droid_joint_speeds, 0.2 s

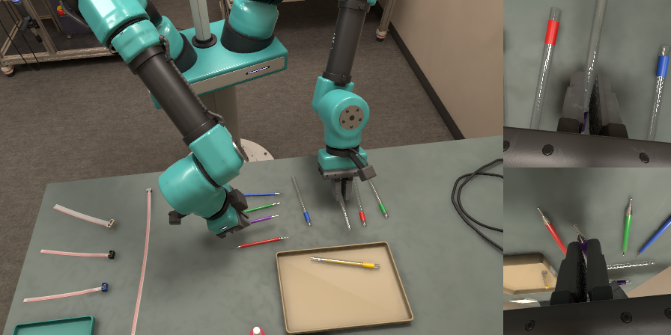R joints -4 49 85 6 42 98, 706 -164 51, 7 42 -91, -99 16 0, 6. L joints -8 49 107 -100 13 -97, 725 77 36, 45 -15 -88, -31 -95 0, 10. Camera 1056 -261 719, -56 21 -80, 40 92 -4

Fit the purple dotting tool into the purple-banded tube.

[-0.09, -0.14, -0.18, -0.34, 0.41, -0.15, 1.00, -0.09, -0.13, 0.12, -0.46, 0.09, 0.45, 1.00]
